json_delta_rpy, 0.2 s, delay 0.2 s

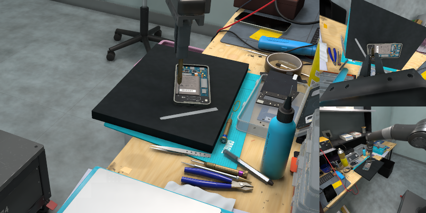R 787 31 135, 0 1 -100, -57 82 1, 13. Camera 1056 -688 532, -32 76 -57, 91 42 4

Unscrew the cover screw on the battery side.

{"arm": {"position": {"x": -0.3, "y": 0.1, "z": -0.9}, "grip": 0.10}}
